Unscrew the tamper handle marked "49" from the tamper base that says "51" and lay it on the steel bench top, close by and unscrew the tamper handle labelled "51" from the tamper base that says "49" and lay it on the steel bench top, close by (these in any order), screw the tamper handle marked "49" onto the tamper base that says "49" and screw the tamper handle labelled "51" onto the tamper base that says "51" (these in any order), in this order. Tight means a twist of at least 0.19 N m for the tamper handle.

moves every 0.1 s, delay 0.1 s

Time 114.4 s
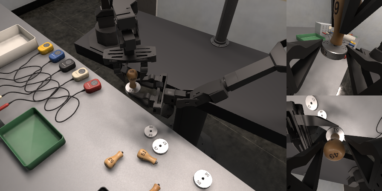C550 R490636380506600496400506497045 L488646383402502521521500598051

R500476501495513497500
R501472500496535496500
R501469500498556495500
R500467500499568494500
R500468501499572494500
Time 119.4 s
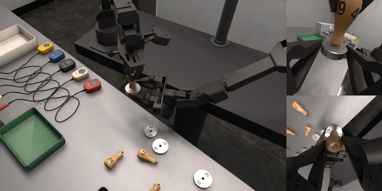C550 R490631380503600499453503588033 L488647382402503521521501598051

R500485502493427501500
R501484502493427501500
R501484501494431501500
R501484501494450500500
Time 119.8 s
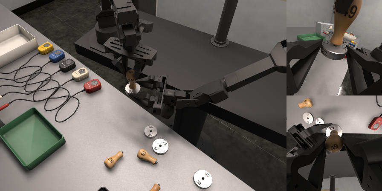C550 R490632380503600498404503527033 L488647382402503521521501598051

R501484501495471499500
hold
hold
L499478502501500505516
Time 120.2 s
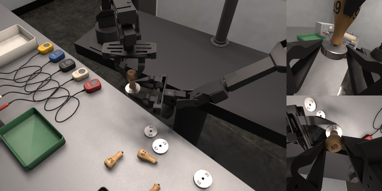C550 R490631380503600498400503502033 L488647382402503521521501598051

hold
hold
hold
hold
R501484501496500499500
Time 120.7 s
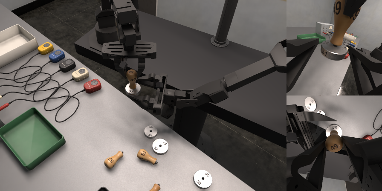C550 R490631380504600498400504502033 L488646382402502521521500598066

L500478501
L507473498500500505500
L517468494499500506500
L534469490
R501486500496503499500 L548466487499500507500
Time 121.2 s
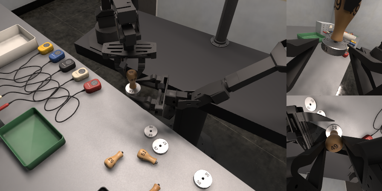C550 R490631380504600498400504502033 L491647381402503521521501598066

R499494497498521499500 L559470485
R497502492499542499500 L565474485500501506500
R496507489499559498500 L568477484
R495510486500567498500 L569478483
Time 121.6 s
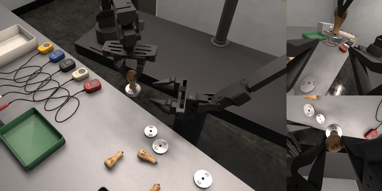C550 R490632380503600498404504528033 L507647378402502521522501598066

R495508485499569497500 L569479483499500505500
R495507486500569497500 L568481483
R495505486499570497500 L568481483500500504500
R495504486499570497500 L568481483
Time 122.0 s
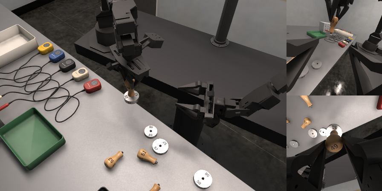C550 R488638376503600498459503591033 L530647372402502522522501598066

R496505486499570497500 L565483485501500504500
R496505485499570497500 L559485488
R496506485499570497500 L543486493
R496506485499570497500
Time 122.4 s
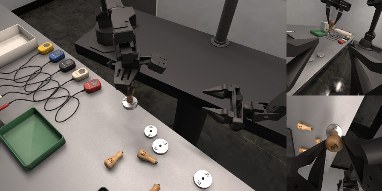C550 R487642373503600498535501594033 L548646368402502522522500598066

R496506486499570497500
R495505486499570497500
R495505486499570497500
R494505486499570497500
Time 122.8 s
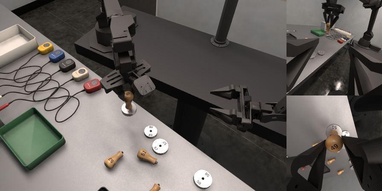C550 R486647370503600498591499542033 L551646368402502522522500598066

R495505486499570497500
R496505486499570497500
R496504486498570497500
R496504487498570497500
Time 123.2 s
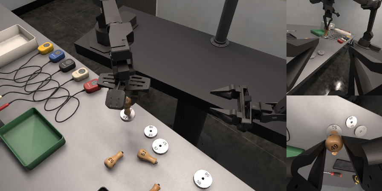C550 R485651367502600498594497465033 L551646368402502522522500598066

R496504487498570498500
R496504486499570498500
R496504485499570497500
R495504485498570497500
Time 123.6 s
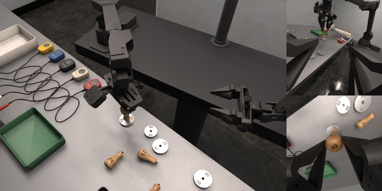C550 R484656364502600498542497409033 L551646368402502522522500598066

R495505486498569497500
R495505487498568497500
R496506488498567497500
R496507490499567498500
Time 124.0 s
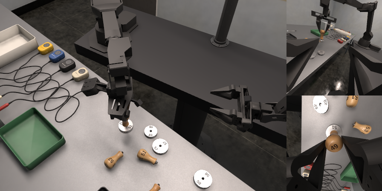C550 R483660362502600498476498403033 L551646368402502522522500598066

R497509492499567498500
R497513495500564499500
R498516496500547499500
R499519498500528499500
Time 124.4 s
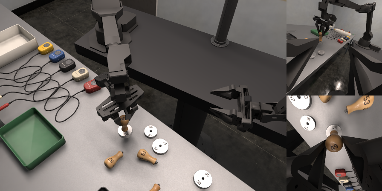C550 R482666360501600499414500449033 L551646368402502522522500598066

R500516498
R500511497498505500500
R500504497
R500500497
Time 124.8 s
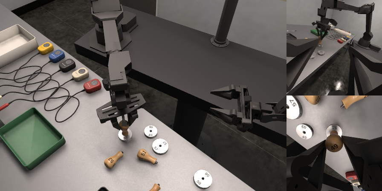C550 R482672360501600499409500458033 L551646368402502522522500598066

R500496497
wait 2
R501499499500500500500
R501502501501496500500
R501503501501477500500
R501503501500454500500
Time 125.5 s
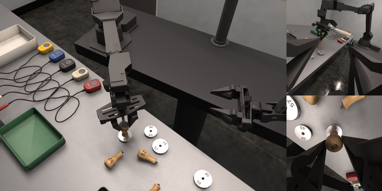C550 R482673360501600499409500458033 L551646368402502522522500598066

R501503500500437500500
R501503500500430500500
R501503500500428500500
R501504500500427500500
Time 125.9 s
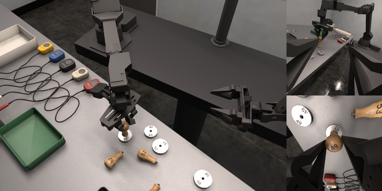C550 R482673360501600499447500415033 L551646368402502522522500598066

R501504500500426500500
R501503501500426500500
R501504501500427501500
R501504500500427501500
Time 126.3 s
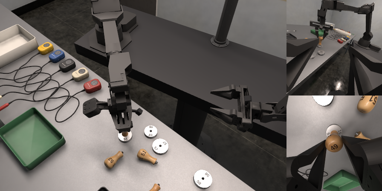C550 R482673360501600499536499407033 L551646368402502522522500598066

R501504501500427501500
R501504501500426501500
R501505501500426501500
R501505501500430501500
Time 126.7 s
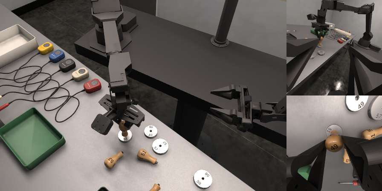C550 R482673360501600499588499453033 L551646368402502522522500598066

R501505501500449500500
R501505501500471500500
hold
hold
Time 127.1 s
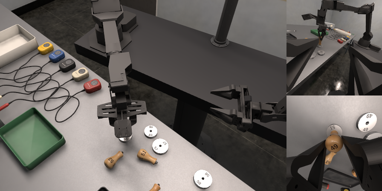C550 R482673360501600499599499514033 L551646368402502522522500598066

R501493498498500500527
R501484495496501499500
R502481494
R502480494495502499500
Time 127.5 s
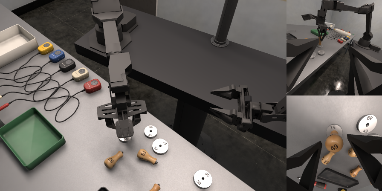C550 R482673360501600499599499516060 L551646368402502522522500598066

R502477494492505502500
R502475494488510505500
R502474494483516509500
R502471494477522512500
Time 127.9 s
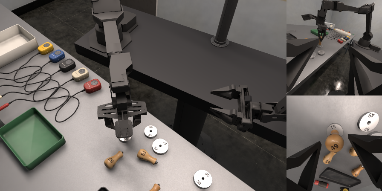C550 R482674360498600497599502511060 L551646368402502522522500598066

R502470494473525514500
R501472495471526514500
R502473495469526513500
R501475495468525512500
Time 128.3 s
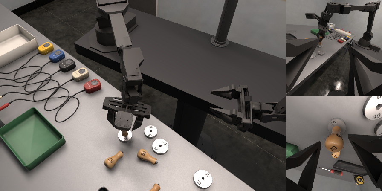C550 R481673359477595478596518478060 L551646368402502522522500598066

R501484496468523512500
R500493497469522512500
R500493498468521511500
R499492498467519510500
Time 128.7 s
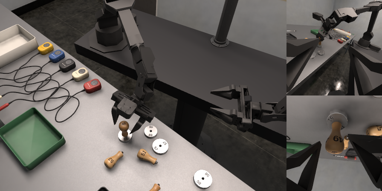C550 R480674359455580461582519445060 L551646368402502522522500598066

R499494499468517509500
R499496499470514508500
R500496499478509506500
hold
